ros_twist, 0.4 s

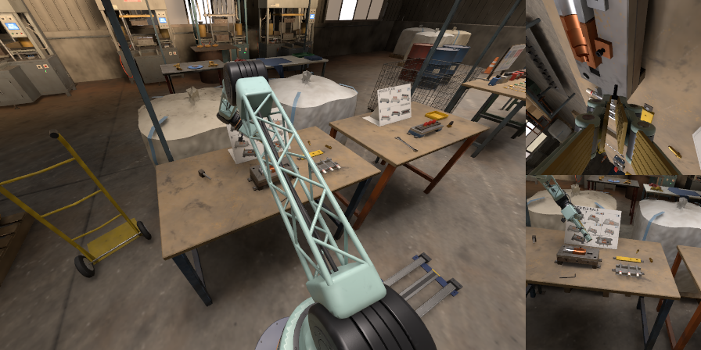R 874 -293 145, -46 -67 -58, 86 -17 -49, 8. Base. Camera 56 174 775, 67 -32 -67, -43 -90 0

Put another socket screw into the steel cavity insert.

twist: {linear: {x: -0.082, y: 0.195, z: 0.057}, angular: {x: -1.05, y: -0.52, z: 0.24}}
gripper: {position: 0.000}
cmd_vel: {linear: {x: 0.000, y: 0.000}, angular: {z: 0.000}}
